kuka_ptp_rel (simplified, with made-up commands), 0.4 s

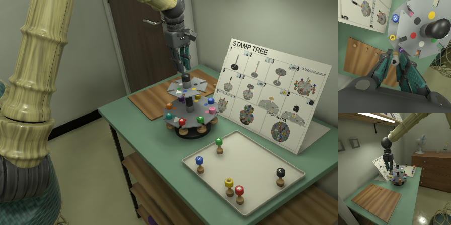R joints 150 0 15 96 -9 -55 113, 760 -91 223, 1 -1 -100, -100 9 -1, 20. Torso joints 498. Base. Camera -14 -983 779, 51 67 -54, 73 -67 -15

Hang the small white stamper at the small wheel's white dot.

PTP_REL {A1 4.25, A2 -0.24, A3 0.89, A4 8.23, A5 0.56, A6 4.02, A7 1.57}
GRIP(0.5)
